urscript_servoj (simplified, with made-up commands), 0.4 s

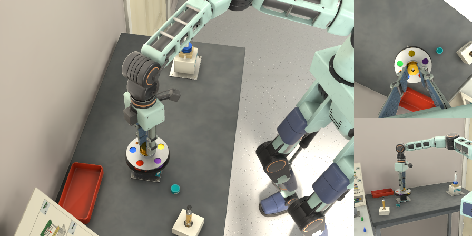R joints 38 78 77 73 105 -82 -164, 641 -27 111, 0 0 -100, -29 96 0, 29. Torso joints 391. Camera 817 684 1105, -22 -60 -77, -94 34 1
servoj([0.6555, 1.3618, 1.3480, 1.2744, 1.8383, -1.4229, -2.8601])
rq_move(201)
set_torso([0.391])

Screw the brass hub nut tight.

servoj([0.6512, 1.3490, 1.3239, 1.2744, 1.8581, -1.4053, -2.3334])
rq_move(217)
set_torso([0.393])
